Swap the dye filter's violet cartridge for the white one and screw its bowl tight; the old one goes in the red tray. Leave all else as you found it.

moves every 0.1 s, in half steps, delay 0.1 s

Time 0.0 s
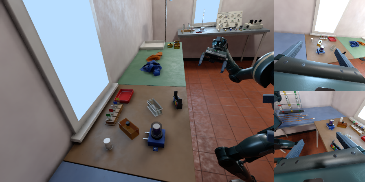C532 R594588428450538422414475544110e666628469 L560558304420528554555497583110e619590219

hold
R500494500 L500494500e500494500
R500480500e500480500 L500480500e500480500
R500464500e500464500 L500464500e500466500
R500456500e500456500 L500456500e498458502
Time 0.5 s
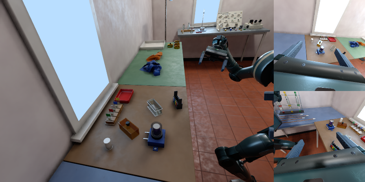C532 R594585428450538422414475544110e666626470 L560554304420528554555497583110e619588219

R500456500e500456500 L500456500e498456500
R500462500e500462498 L500462500e504458498
R500476500e502476498 L500476500e506472498
hold
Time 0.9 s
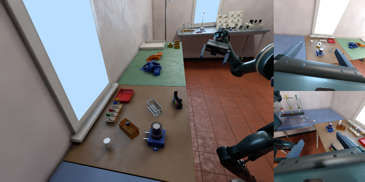C532 R594575428450538422414475544110e666616470 L560545304420528554555497583110e619579219

hold
hold
hold
hold
B501499502
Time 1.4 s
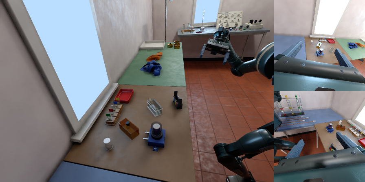C532 R594575428450538422414475544110e666615469 L560545304420528554555497583110e619577219

B504495507
B508489514
B512482522
B516477529
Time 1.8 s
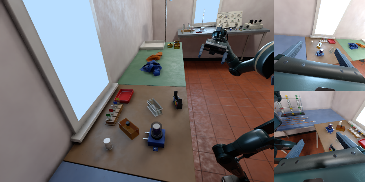C532 R591575428451538421413475542110e662615472 L560545304419528552553497585110e621577220

B519473535
B522470540
B524467543
B525466544
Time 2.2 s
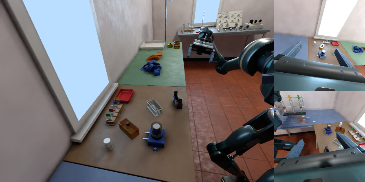C532 R575575432460538417409475533110e642615483 L557545306414528543544497590110e627577229

B525467544
B523469542
B521471539
B519474534
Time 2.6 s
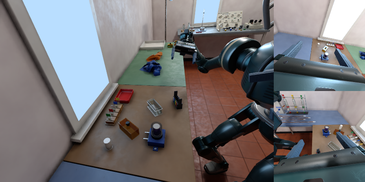C532 R554575435471538412405475520110e614615494 L554545307409528531532497595110e633577240

B516478528
B512483521
B507490514
B503496506
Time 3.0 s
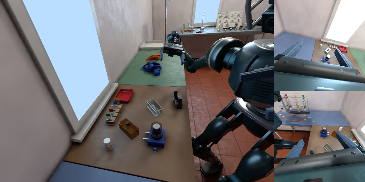C532 R540575435479538410404475512110e594615499 L551545308407528523523497597110e636577248

hold
hold
hold
hold
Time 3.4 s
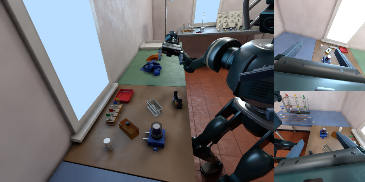C532 R539575435480538410404475511110e592615499 L551545307407528522522497597110e636577248

L494508506498500496466
L488518514496502492500
L478536528494504484500
L470552540490506476500
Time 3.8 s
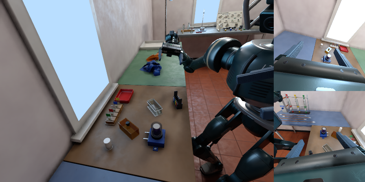C532 R539575435480538410404475511110e592615499 L550547309408531522523498597100e633578249

L461564552486508470500
L455572558484508468500
L455574558484508466500
L457574558484510466500
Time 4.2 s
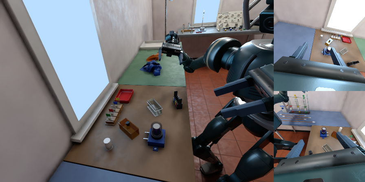C532 R539575435480538410404475511110e592615499 L542560320418552523528502596076e611578253

L457574558484510466500
L457574558486508466500
L457572558486508466500
L459572558484510466500
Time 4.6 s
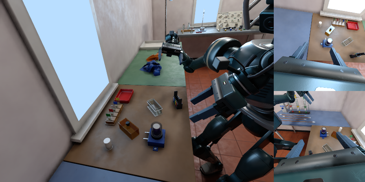C532 R539575435480538410404475511110e592615499 L532577332436574521536504593076e592578263

L459570556484510466500
L459570556484510466500
L459570558486510466500e443488571
L459568556486508468500e451482569
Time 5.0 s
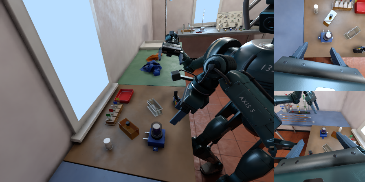C532 R539575435480538410404475511110e592615499 L523593345460590515544505590076e577578278

L459568556486508468500e451486581
L459566554486508468500e453498593
L463560550486508470500
L468550542488508476500
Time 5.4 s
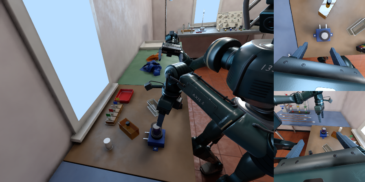C532 R539575435480538410404475511110e592615499 L515608357485599506551502586076e566575296

L478536530492506484500
L486522518496502490500
L494510508
hold
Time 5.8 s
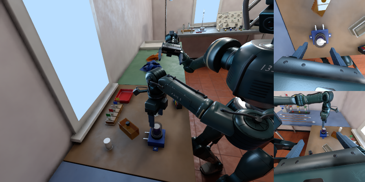C532 R539575435480538410404475511110e592615499 L510617364500600500555500584076e562576312

hold
L500498500500500500500
hold
hold
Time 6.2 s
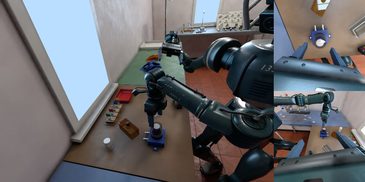C532 R539575435480538410404475511110e592615499 L509617364500600500555500584076e561576312

hold
L500514500
L502530502500498500497
L502548502500496500500
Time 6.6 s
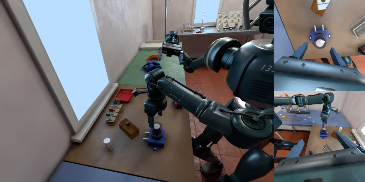C532 R539575435480538410404475511110e592615499 L510619365500600500555500584076e561576312

L500560502500496500495
L500566500500496500500
L500560500502494500496
L500546500
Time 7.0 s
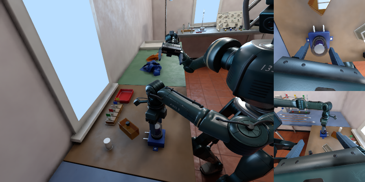C532 R539575435480538410404475511110e592615499 L510632365500600500552500586064e562583312

L500530500500496500500
L500516500
L498508500500496500500
hold
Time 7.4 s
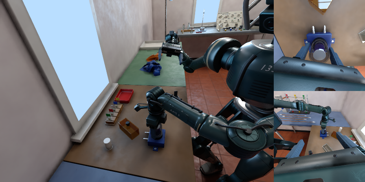C532 R539575435480538410404475511110e592615499 L510638365500600500549500587064e563587312

hold
L502500502500500500477
hold
L500500500
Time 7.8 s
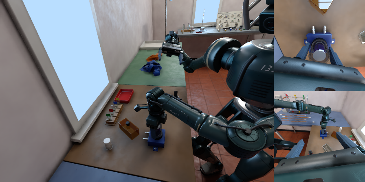C532 R539575435480538410404475511110e592615499 L510638365500600500548500588057e563587312

hold
hold
hold
L500500500500482500500
L500500500500458500500
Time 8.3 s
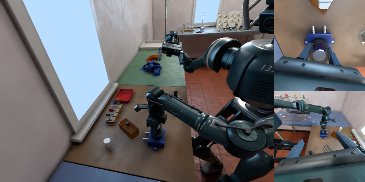C532 R539575435480538410404475511110e592615499 L510638365500600500548500588052e563587312

L500500500500428500500
L500500500500406500500e502502500
L500500500502396502500
L500500500502394502500
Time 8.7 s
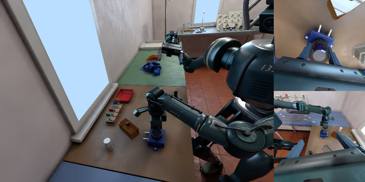C532 R539575435480538410404475511110e592615499 L510638365500600500501500600052e563588312

L500500500502396502500
L500500500502396502500
L500500502502396502500
L500500502502396502500
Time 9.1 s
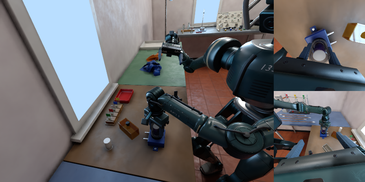C532 R539575435480538410404475511110e592615499 L510638365500600500430501571052e563590313

L498500502502396502500e502508502
L498500502502396502500
L498500502502396502500
L498500502500396502500
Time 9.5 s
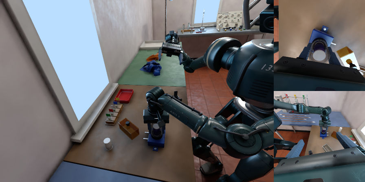C532 R539575435480538410404475511110e592615499 L510638365501600500400501500052e564593314

L498500502500396504500
L498500500500396504500
L498500500500396504500
L498500500500394504500e502512504
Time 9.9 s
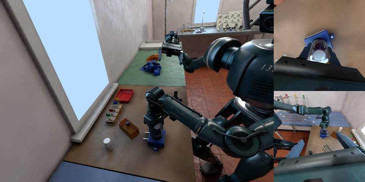C532 R539575435480538410404475511110e592615499 L510638365501600500429501430052e565596316

L498500500500396504500
L498500500500396502500
L498500500500396502500
L498500500500396502500e500502500
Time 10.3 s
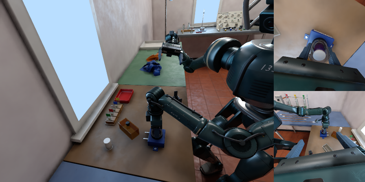C532 R539575435480538410404475511110e592615499 L510638365501600500500500400052e565599318

L498500500498396502500e500496496
L498500500498396502500e498494496
L498500498498396502500
L498500498500396502500e500500498
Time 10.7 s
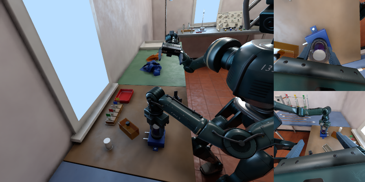C532 R539575435480538410404475511110e592615499 L510638365501600501571500430052e565599318

L498500498500396502500
L498500498498394502500e502506506
L498500498500394502500
L498500498500402500511
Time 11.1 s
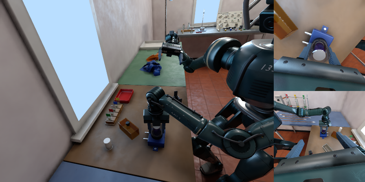C532 R539575435480538410404475511110e592615499 L510638365501600501600499501052e566601319

L498500498500440500500
hold
L502500502500498500500
L502500502498506500500
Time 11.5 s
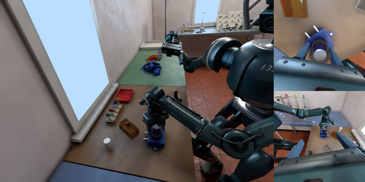C532 R539575435480538410404475511110e592615499 L510638365500600501589499546063e567603320

L500500500498546500500
L500500500500588500500
L500500500500606500500e494480480
L500500500500608500500
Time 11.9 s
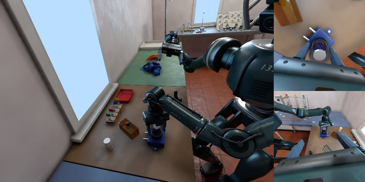C532 R539575435480538410404475511110e592615499 L510638365500600500599500514063e566601319

L500500498500610500500
L500500500500610500500
L500500502498610500500
L500500500498608500500
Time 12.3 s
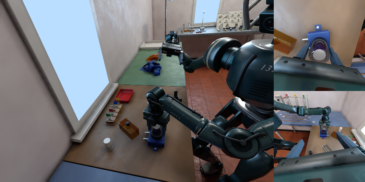C532 R539575435480538410404475511110e592615499 L510638365500600500577500436063e565598316

L500498498500608498500e496480490
L500500500500608498500
L500500502500610500500
L500500500500610500500
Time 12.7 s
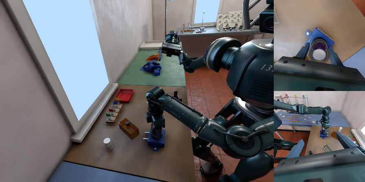C532 R539575435480538410404475511110e592615499 L510638365500600500506500400063e564594315

L500500500498610500500
L500500500498608500500
L500500500500608500500e496482492
L500500500500608500500
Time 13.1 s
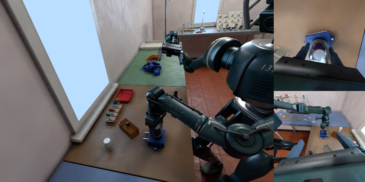C532 R539575435480538410404475511110e592615499 L510638365500600500430500428063e564591314

L500498500498610500500
L500500500498610500500
L500500500500610500500
L500500500500608500500
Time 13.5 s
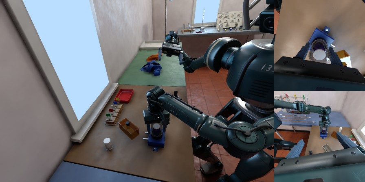C532 R539575435480538410404475511110e592615499 L510638365500600500400500503063e563588312

L500500500498608500500
L500500500498610500500e498484496
L500500502500610500500
L500500500500610500500
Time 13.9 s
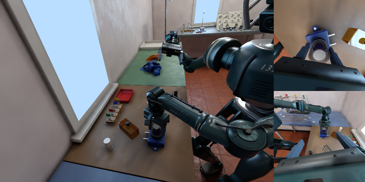C532 R539575435480538410404475511110e592615499 L510638365500600500435500576063e563586312

L500500500500610500500
L500500500498608500500
L500500500498608500500
L500500500498602500500
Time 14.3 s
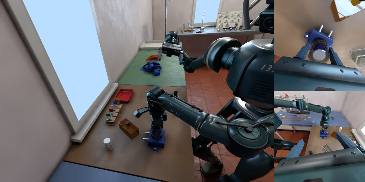C532 R539575435480538410404475511110e592615499 L510638365500600500511500599063e563585311

L500500500500564500500e498490498
hold
L498500498500504500500
L500500500500500500478
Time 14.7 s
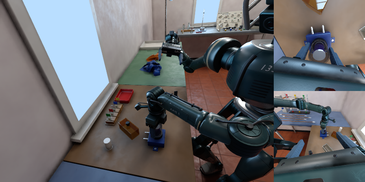C532 R539575435480538410404475511110e592615499 L510638365500600500557500582063e562583311

hold
hold
L500500500
hold
hold
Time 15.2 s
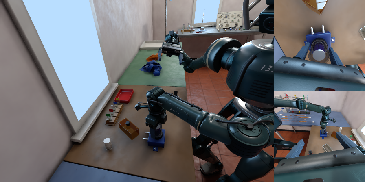C532 R539575435480538410404475511110e592615499 L510638365500600500557500582063e562583311

hold
hold
hold
hold
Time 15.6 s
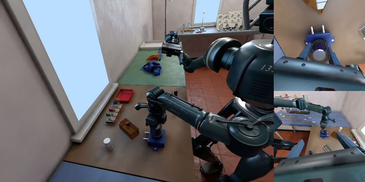C532 R539575435480538410404475511110e592615499 L510638365500600500557500582053e562583311

L500500500500454500500
L500500500500408500500
L500500500502392500500
L500500500502392500500
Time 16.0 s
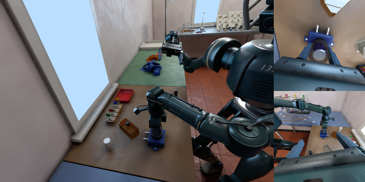C532 R539575435480538410404475511110e592615499 L510638365500600500516500599053e562584311

L500500500502392500500e500506502
L500500502502390500500
L500500502502390502500
L500500502502392502500
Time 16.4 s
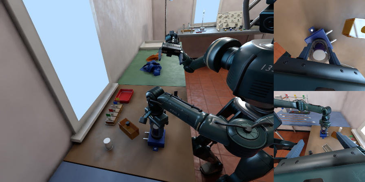C532 R539575435480538410404475511110e592615499 L510638365500600499438501579053e563586312

L500500502502392502500e502506498
L498500502502390502500
L498500502502390502500
L498500502502392504500
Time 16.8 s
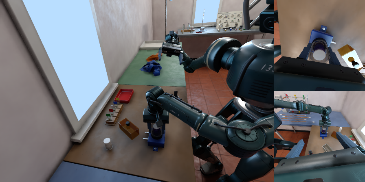C532 R539575434480538410404475511110e592615499 L510637365501600499400501508053e563587313

L498500502502392504500
L498500502502390504500e500508500
L498500502500390504500
L498500500500390504500
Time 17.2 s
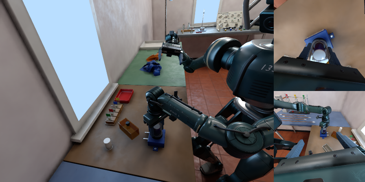C532 R539575434480538410404475511110e592615499 L510637365501600500426501432052e563590313

L498500500500390504500
L498500500500392504500
L498500500500392504500
L498500500500390502500e502510504
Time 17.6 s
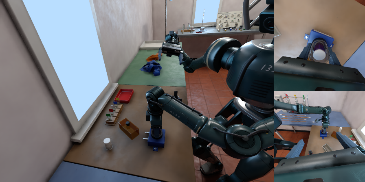C532 R539575435480538410404475511110e592615499 L510637365501600500499500400052e564593314

L498500500500390502500
L498500500500390502500
L498500500500390502500
L498500500500392502500
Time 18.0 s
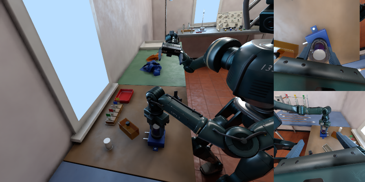C532 R539575435480538410404475511110e592615499 L510637365501600501573500432052e565596316

L498500498500392502500
L498500498500390502500e502512508
L498500498500390502500
L498500498500398500510
